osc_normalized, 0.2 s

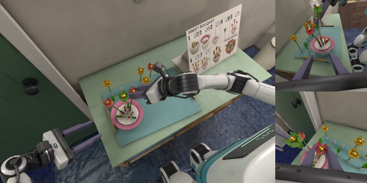R 497 191 210, 53 52 -68, 44 -85 -30, 37. L 438 405 167, 21 -80 -56, -97 -25 0, 60. Camera 224 293 765, 43 -20 -88, -46 -89 -2

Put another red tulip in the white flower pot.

[0.000, 0.000, 0.000, 0.000, 0.000, 0.000, 0.19, 0.000, 0.000, 0.000, 0.000, 0.000, 0.000, 0.06]
